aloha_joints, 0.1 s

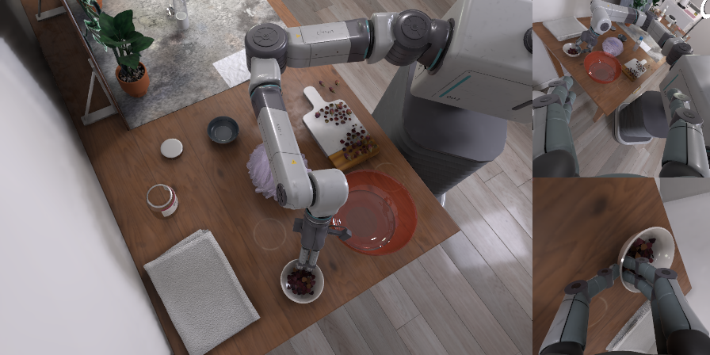R joints 92 74 -71 104 -105 68 -155, 660 -354 37, 44 5 -90, 89 10 44, 0, tips 0 -8 144, 12 8 146, -12 8 146. L joints 99 40 -41 92 -53 93 -109, 518 85 400, -21 -81 -55, -95 4 30, 126, tips 0 75 145, 12 -74 147, -12 -74 147. Torso joints 100. Camera 887 -451 950, -41 -5 -91, -26 96 6
[1.731, 0.698, -0.717, 1.601, -0.923, 1.622, -1.907, 1.00, 0.000, 0.075, 0.145, 0.012, -0.074, 0.147, -0.012, -0.074, 0.147, 1.602, 1.283, -1.247, 1.807, -1.833, 1.192, -2.712, 0.00, 0.000, -0.008, 0.144, 0.012, 0.008, 0.146, -0.012, 0.008, 0.146, 0.100]

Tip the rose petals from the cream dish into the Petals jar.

[1.731, 0.698, -0.717, 1.602, -0.923, 1.622, -1.907, 1.00, 0.000, 0.075, 0.145, 0.012, -0.074, 0.147, -0.012, -0.074, 0.147, 1.611, 1.293, -1.235, 1.817, -1.827, 1.199, -2.713, 0.00, 0.000, 0.021, 0.125, 0.012, -0.016, 0.133, -0.012, -0.016, 0.133, 0.100]
